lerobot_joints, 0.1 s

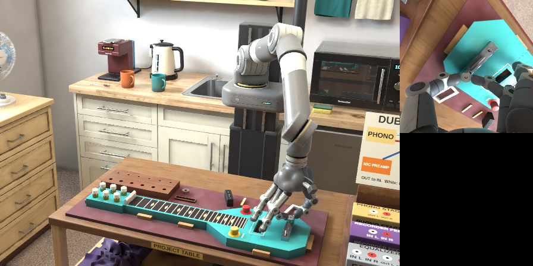R joints -31 63 -12 64 -4 64 52, 686 296 72, 0 0 -100, 62 -79 0, 19, tips 0 -23 158, 30 106 170, 0 20 160, -30 106 171. Torso joints 871. Base. Camera 1970 449 809, -88 -31 -35, -34 94 2
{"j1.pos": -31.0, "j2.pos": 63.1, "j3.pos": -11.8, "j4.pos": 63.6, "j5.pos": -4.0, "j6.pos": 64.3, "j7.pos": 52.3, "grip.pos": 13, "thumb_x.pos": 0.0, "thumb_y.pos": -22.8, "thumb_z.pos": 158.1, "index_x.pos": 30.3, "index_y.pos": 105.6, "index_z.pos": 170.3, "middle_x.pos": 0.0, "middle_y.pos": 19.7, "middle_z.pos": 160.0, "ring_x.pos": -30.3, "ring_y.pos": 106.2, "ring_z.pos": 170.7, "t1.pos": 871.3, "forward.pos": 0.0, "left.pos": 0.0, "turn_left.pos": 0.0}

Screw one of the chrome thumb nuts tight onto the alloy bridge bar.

{"j1.pos": -34.4, "j2.pos": 63.7, "j3.pos": -18.1, "j4.pos": 64.0, "j5.pos": 2.5, "j6.pos": 64.8, "j7.pos": 76.1, "grip.pos": 3, "thumb_x.pos": 0.0, "thumb_y.pos": -20.9, "thumb_z.pos": 157.5, "index_x.pos": 30.3, "index_y.pos": 105.7, "index_z.pos": 170.2, "middle_x.pos": 0.0, "middle_y.pos": 15.4, "middle_z.pos": 158.2, "ring_x.pos": -30.3, "ring_y.pos": 106.5, "ring_z.pos": 169.9, "t1.pos": 871.3, "forward.pos": 0.1, "left.pos": 0.0, "turn_left.pos": 0.0}
